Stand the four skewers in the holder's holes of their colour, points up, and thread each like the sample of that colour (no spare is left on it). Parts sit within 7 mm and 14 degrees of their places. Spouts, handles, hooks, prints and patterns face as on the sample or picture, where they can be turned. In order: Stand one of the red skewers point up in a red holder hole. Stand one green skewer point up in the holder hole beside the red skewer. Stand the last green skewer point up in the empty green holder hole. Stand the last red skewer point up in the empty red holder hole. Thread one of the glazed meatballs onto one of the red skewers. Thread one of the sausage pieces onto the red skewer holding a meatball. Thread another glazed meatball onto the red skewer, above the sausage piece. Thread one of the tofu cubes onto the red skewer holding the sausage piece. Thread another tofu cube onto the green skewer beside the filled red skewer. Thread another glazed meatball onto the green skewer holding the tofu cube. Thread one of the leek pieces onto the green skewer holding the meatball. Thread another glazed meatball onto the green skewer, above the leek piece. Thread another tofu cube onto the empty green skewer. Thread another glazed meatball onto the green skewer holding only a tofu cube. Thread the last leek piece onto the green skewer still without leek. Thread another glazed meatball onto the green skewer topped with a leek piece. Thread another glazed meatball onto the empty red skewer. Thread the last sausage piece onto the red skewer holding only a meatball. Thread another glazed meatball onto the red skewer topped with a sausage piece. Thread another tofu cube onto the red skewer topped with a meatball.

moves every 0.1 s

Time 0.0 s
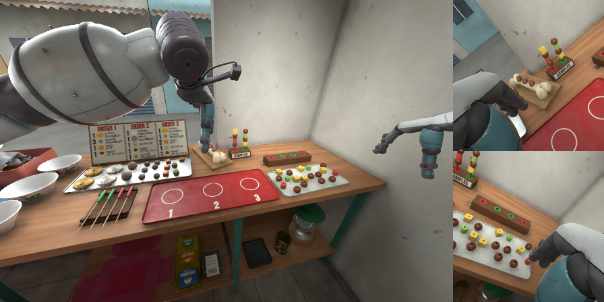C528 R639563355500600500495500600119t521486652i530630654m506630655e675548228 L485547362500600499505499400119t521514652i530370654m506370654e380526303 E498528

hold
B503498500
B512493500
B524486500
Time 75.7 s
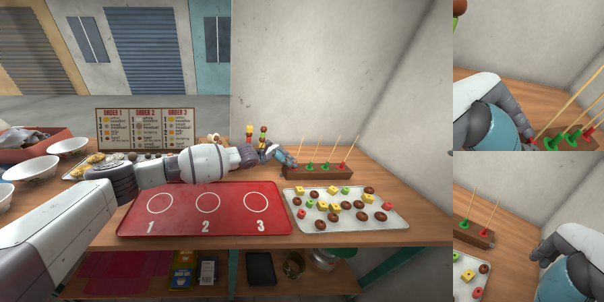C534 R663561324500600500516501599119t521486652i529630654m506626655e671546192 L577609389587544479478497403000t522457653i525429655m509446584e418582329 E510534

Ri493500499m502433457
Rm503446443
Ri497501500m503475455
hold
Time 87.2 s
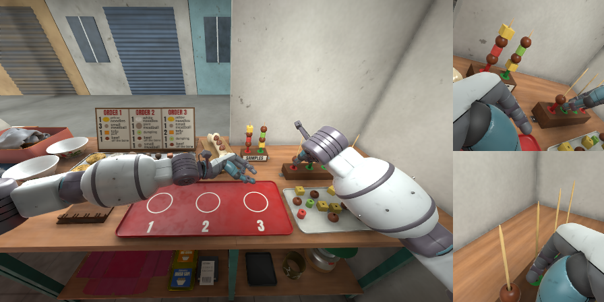C534 R583600379481586547593500537023t521528653i522588655m509554591e633603265 L524601359587544479478497403016t521468653i523417655m508446592e365574301 E510534

R533502471499502500500e526495467
R541505471499503500500e529492461
R546505471500504500500m500500501e530490457
R547506471500504500500e528489454
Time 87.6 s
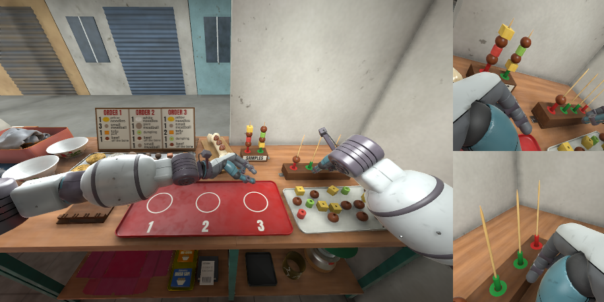C534 R599602368484586548595500532023t521528653i522588655m508554592e644601250 L524601359587544479478497403016t521468653i523417655m508446592e365574301 E510534

R547507471499504500500e527487454
R547506471499504500500e526483453
R547507471499504500500e525480453
R547506472500503500500e524477451
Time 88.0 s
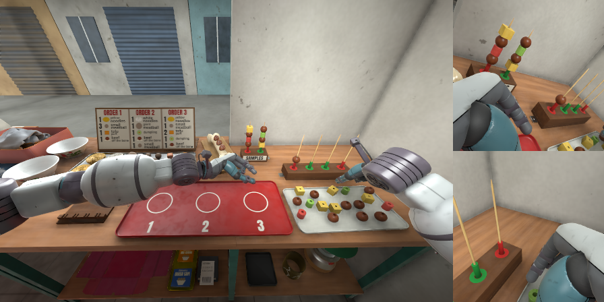C534 R618604357486587548596500527023t521528653i522588655m508554592e655595231 L524601359587544479478497403016t521468653i523417655m508446592e365574301 E510534

R547507472500503500500e522473451
R547506471500504500500e521468450
R547506471499504500500e520461451
R547507471499504500500e518455454
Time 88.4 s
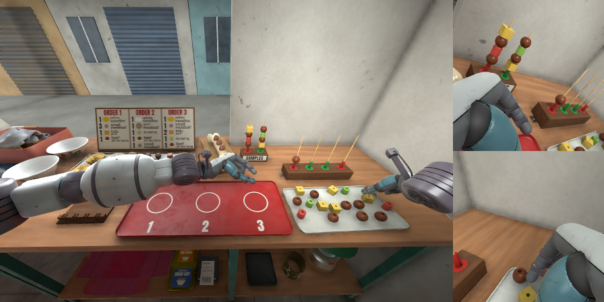C534 R637607345488587549597501523023t521528653i522588655m508554592e664582212 L524601359587544479478497403016t521468653i523417655m508446592e365574301 E510534

R545507473500504500500
R538509479500503500500
R528511487500502500500
R516512495
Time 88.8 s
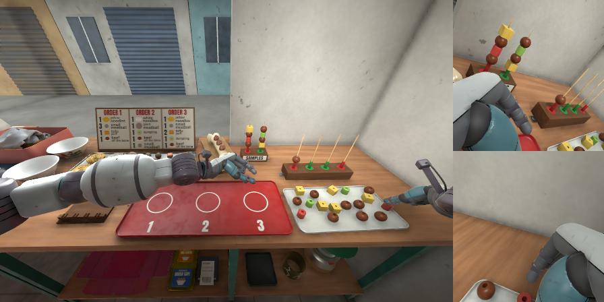C534 R652611338490586549598501519023t521528653i522588655m508554592e669565198 L524601359587544479478497403016t521468653i523417655m508446592e365574301 E510534

R507510500
R502506502
hold
hold
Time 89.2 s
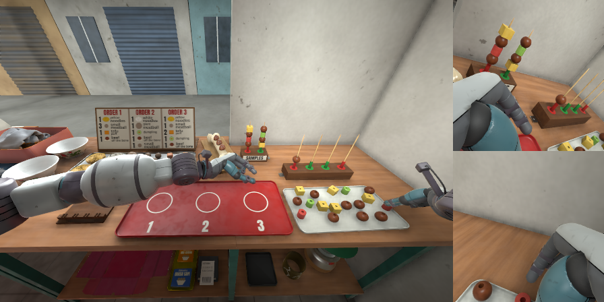C534 R653613338490587549598501519023t521528653i522588655m508554592e669565197 L524601359587544479478497403016t521468653i523417655m508446592e365574301 E510534

hold
R499510502t500503500i500497500
R499519505t500505500i500496500
R499521505499501500500i501495500
R500512503t500504500i501495500
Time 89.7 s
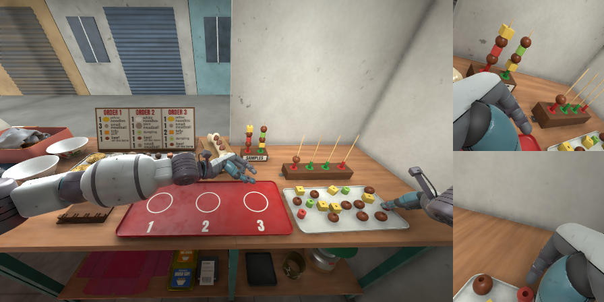C534 R652617340490587549598501519018t522531653i522586655m508554592e668570199 L524601359587544479478497403016t521468653i523417655m508446592e365574301 E510534

R500505501t500504500i501495500
Rt500504500i500496500
Rt500504500i500496500
Rt500504500i500496500
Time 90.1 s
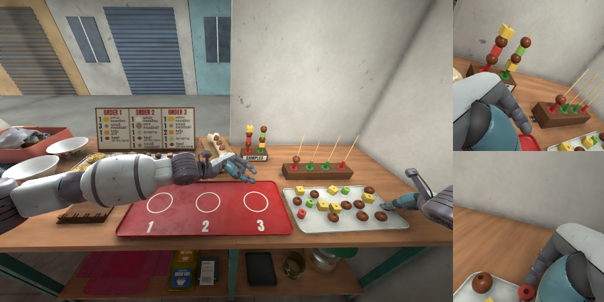C534 R652619340491587549598501518011t522536653i523580655m508554593e668572199 L524601359587544479478497403016t521468653i523417655m508446592e365574301 E510534

Rt499500500i500499500
Rt500506498i501494498m500500499
Rt501513496i502487496m500499496
R500499500t502519494i503483494
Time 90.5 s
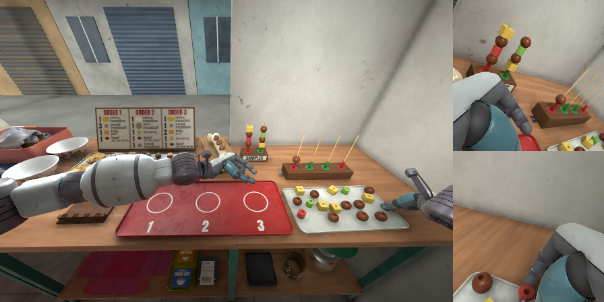C534 R652620340491587549598501518008t521537653i524578654m508554591e667572199 L524601359587544479478497403016t521468653i523417655m508446592e365574301 E510534

R500495500t502517495m500500496
R499488501i502484495m500500496
R495479503t504516496m501500496
R488472507m501500496e500502511
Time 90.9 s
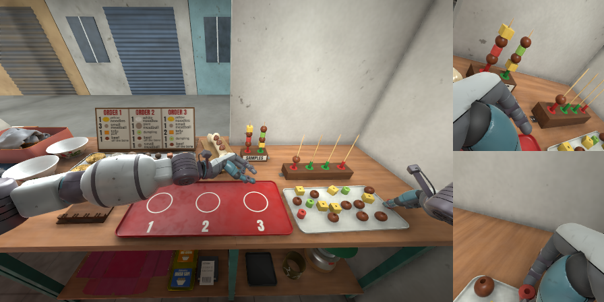C534 R652615340491587549598501518005t520539652i524577654m509554586e668571200 L524601359587544479478497403016t521468653i523417655m508446592e365574301 E510534

R477468513m500500496e496516522
R468469519
R461471523500499500500m500500496
R458471525
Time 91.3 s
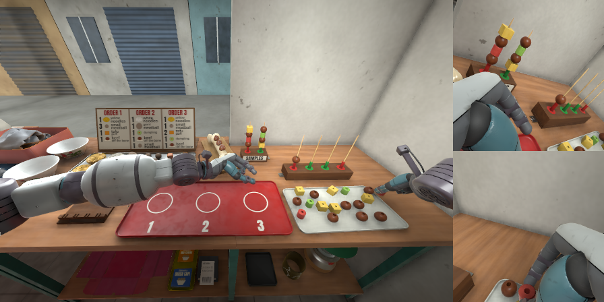C534 R640603347490587549598501518005t520540652i524577654m509554582e664581212 L524601359587544479478497403016t521468653i523417655m508446592e365574301 E510534

R457471524
R457471524m500502498e482520557
R457471524e481514557
R457472525e478510558
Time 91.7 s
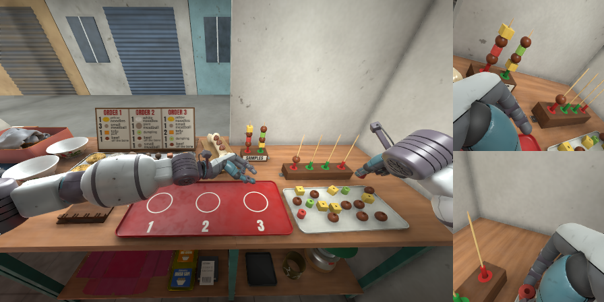C534 R623591356490587549598500519006t520540652i524577654m509556579e657590234 L524601359587544479478497403016t521468653i523417655m508446592e365574301 E510534

R457472525e476506557
R458472524
R459472523500499500500
R459472523e479486550
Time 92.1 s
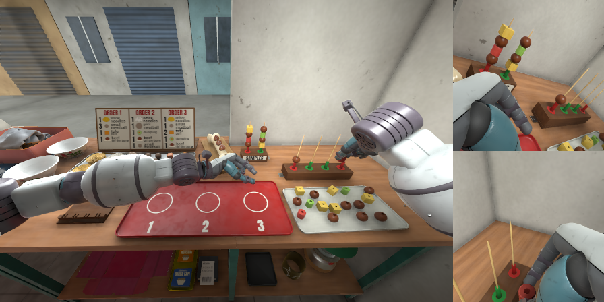C534 R606580366490587549598500519006t520540652i524577654m509556578e646591257 L524601359587544479478497403016t521468653i523417655m508446592e365574301 E510534

R460474523t505515495e491464543
R463474521e499448536
R465475520e500445531
R464475520e495447531
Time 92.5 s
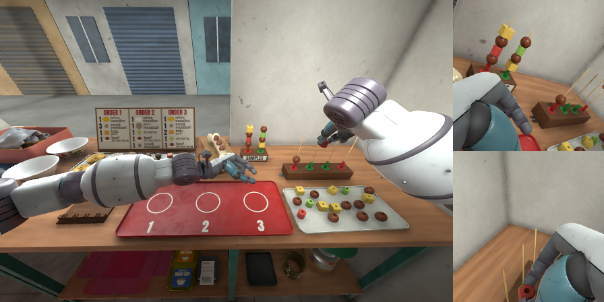C534 R591570374491587549598500519006t522539652i524577654m509556578e643574273 L524601359587544479478497403016t521468653i523417655m508446592e365574301 E510534

R468478518e492456527
R476483513e491470520
R487491508e494483511
hold
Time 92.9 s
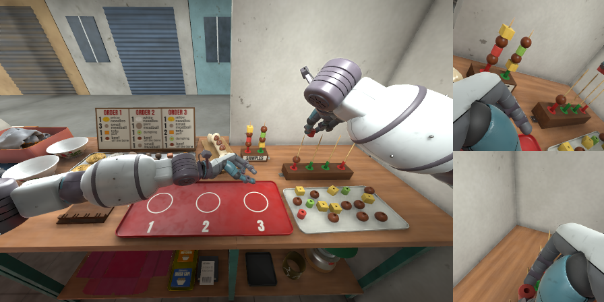C534 R581563379491587549598500519006t522539652i524577654m509556578e640561281 L524601359587544479478497403016t521468653i523417655m508446592e365574301 E510534

hold
hold
R500499500
hold
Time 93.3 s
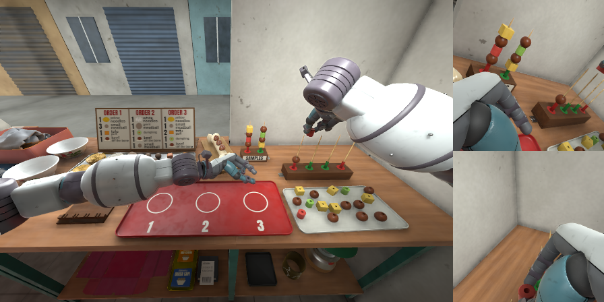C534 R580563380490587549598500520006t522539652i524577654m509556578e640561281 L524601359587544479478497403016t521468653i523417655m508446592e365574301 E510534

hold
R499501504e500496501
R498502509e498491504
R497503515500500499500e499484505
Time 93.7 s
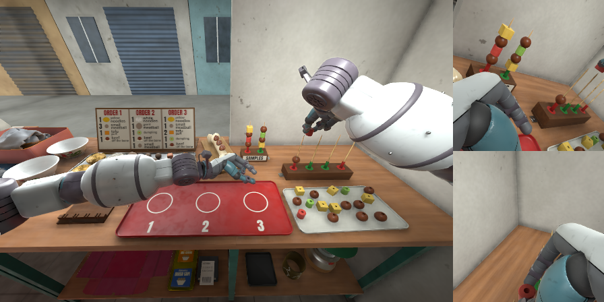C534 R580563382490587549598500520006t522539652i524577654m509556578e640559282 L524601359587544479478497403016t521468653i523417655m508446592e365574301 E510534

R496504516e499482505
R497507512e501486502
R498510506e502493499
R500514501
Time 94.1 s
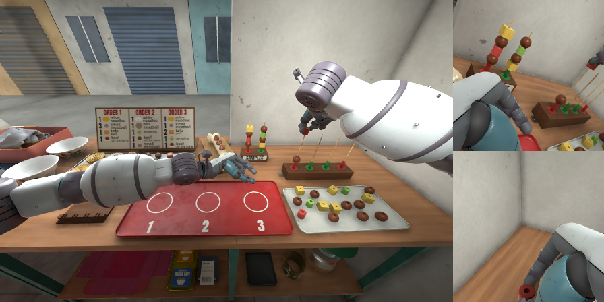C534 R579566386491587549598499520006t522539652i524577654m509556578e639553283 L524601359587544479478497403016t521468653i523417655m508446592e365574301 E510534

R501514500
R500518500
R500523501
R500526501t500514496
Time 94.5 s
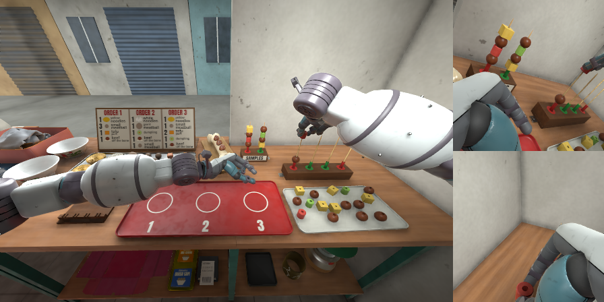C534 R579571387491587549598499520005t525540652i524577654m509556578e640556283 L524601359587544479478497403016t521468653i523417655m508446592e365574301 E510534

R500527501500500500500e503510495
R500528500
R500527500
R499527501
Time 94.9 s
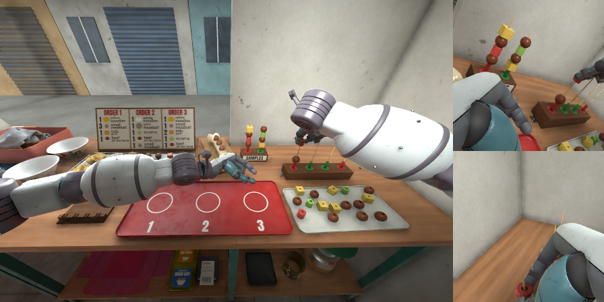C534 R579580386491586550598499520005t525540652i524577654m509556578e641560281 L524601359587544479478497403016t521468653i523417655m508446592e365574301 E510534

R499527501
R499528501t499513497i503484495e500510497
R500527501
R500523500
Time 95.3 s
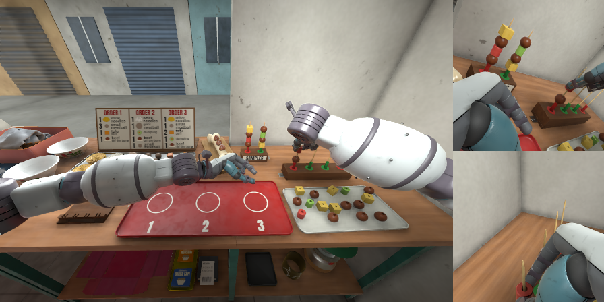C534 R579589387491586550598499520006t524540652i524577654m509556578e641564280 L524601359587544479478497403016t521468653i523417655m508446592e365574301 E510534

R499519500
R499512501
hold
hold
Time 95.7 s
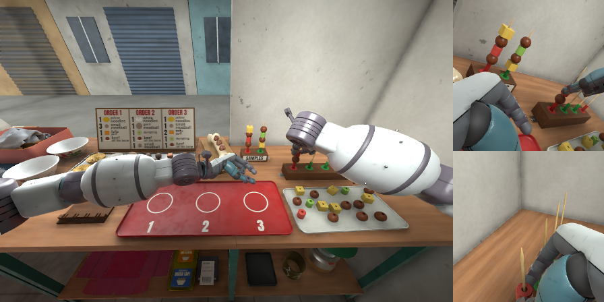C534 R578593386491586550598499520006t524540652i524576654m509556578e641566279 L524601359587544479478497403016t521468653i523417655m508446592e365574301 E510534

hold
R500504501t499514496
R500505501
R500506501
R499507500
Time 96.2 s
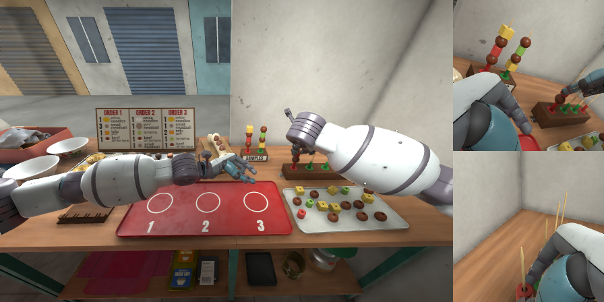C534 R578594387491586550598499520006t523540652i524576654m509556578e641566279 L524601359587544479478497403016t521468653i523417655m508446592e365574301 E510534

hold
hold
hold
R500504501t500507498i501492498
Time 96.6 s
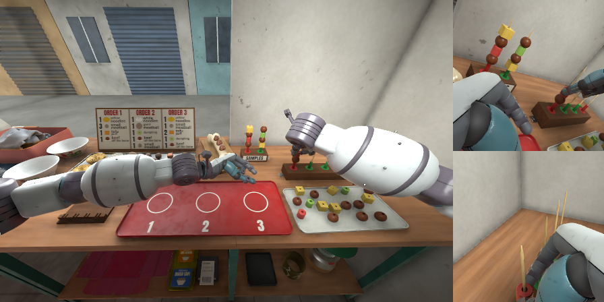C534 R578594386491586550598499520006t523540652i524576654m509556578e641566279 L524601359587544479478497403016t521468653i523417655m508446592e365574301 E510534

R500503501t501500500i500499500
Rt500499500i500501500
hold
Rt499500500i500501500
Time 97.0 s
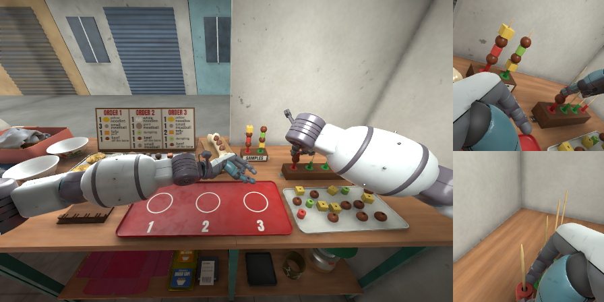C534 R578595386491587549598499520009t523538653i524579654m509556578e641567279 L524601359587544479478497403016t521468653i523417655m508446592e365574301 E510534

Rt500499500
Rt500495500i500504500m500500501
R500500499t499489500i498510500m500499506
R501500496t499489500i498512500m500499507
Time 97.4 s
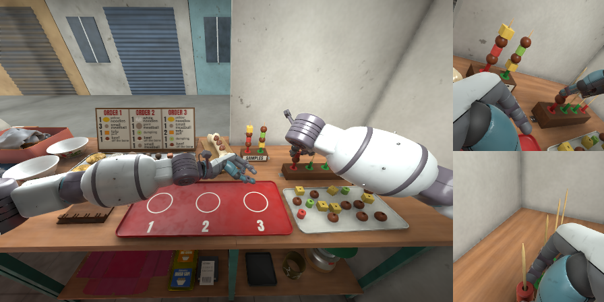C534 R578595386491587549598499520016t523533653i524583654m509555580e640567279 L524601359587544479478497403016t521468653i523417655m508446592e365574301 E510534

R502500492t499493500i498507500m500500507
R503500484m500500507e509498490
R505500476m499500507e513497485
R508504468e517500478
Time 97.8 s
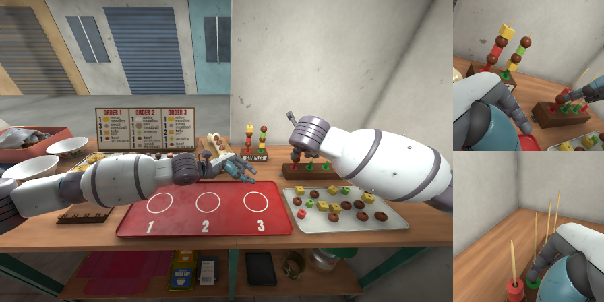C534 R580595380491586549598499520026t522526653i522590655m509555590e644566275 L524601359587544479478497403016t521468653i523417655m508446592e365574301 E510534

R511511463e519504472
R514518459m500500501e520506467
R516522458m500500501e520506464
R516525458499501501500e520504463
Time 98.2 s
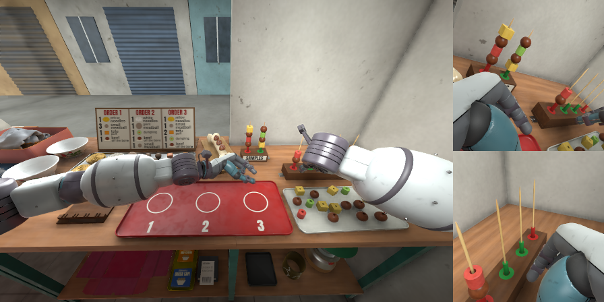C534 R585600365491586550598499520026t522526653i522590655m508554592e652568263 L524601359587544479478497403016t521468653i523417655m508446592e365574301 E510534

R515525460
R511524468
R508522479
R504518491
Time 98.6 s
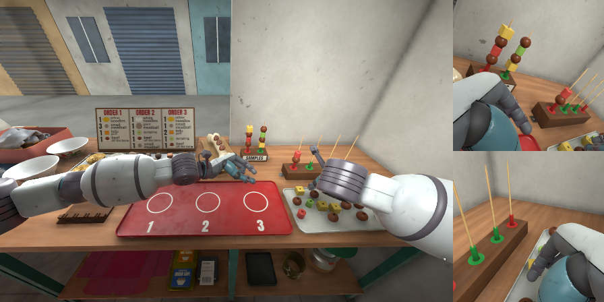C534 R590610352490586549598500519026t522526653i522590655m508554592e658570251 L524601359587544479478497403016t521468653i523417655m508446592e365574301 E510534

R502512499
hold
R500502501
R500500500
hold
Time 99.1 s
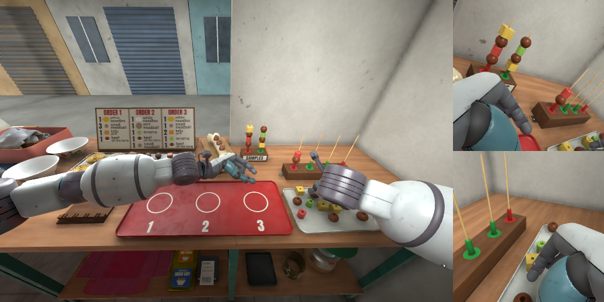C534 R590613351490587549598500519026t522526653i522590655m508554592e658571249 L524601359587544479478497403016t521468653i523417655m508446592e365574301 E510534

hold
R499510503t500502500i500497500
R499518504t500504500i501496500e497505503
R499520504e497505503
